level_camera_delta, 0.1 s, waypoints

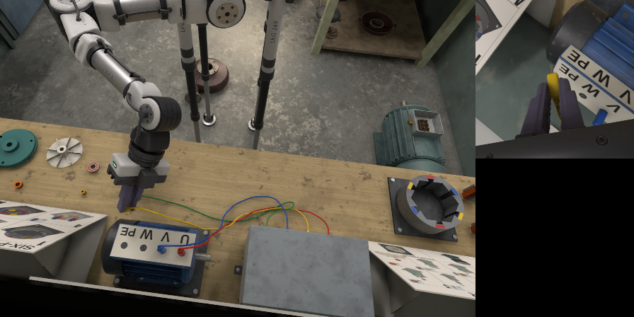R -216 624 205, -39 72 -58, 70 64 33, 12. Camera 854, 4 89 46, 100 -4 0

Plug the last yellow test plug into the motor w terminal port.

R509494493492508486494
